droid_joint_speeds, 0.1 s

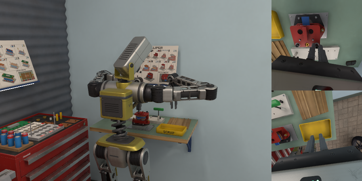R joints 92 70 -76 137 -86 97 -115, 322 -237 181, 14 0 -99, 5 -100 0, 17. L joints 98 26 -96 112 -85 85 73, 365 49 130, 0 0 -100, 22 97 0, 11. Torso joints 473. Base. Camera -1371 -723 651, 89 41 -20, 41 -91 -1

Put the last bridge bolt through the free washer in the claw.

[0.00, 0.00, 0.00, -0.01, 0.00, 0.00, 0.00, 0.85, -0.06, -0.01, -0.04, -0.01, -0.07, -0.04, 0.00, 1.00, 0.000, 0.000, 0.000, 0.00]
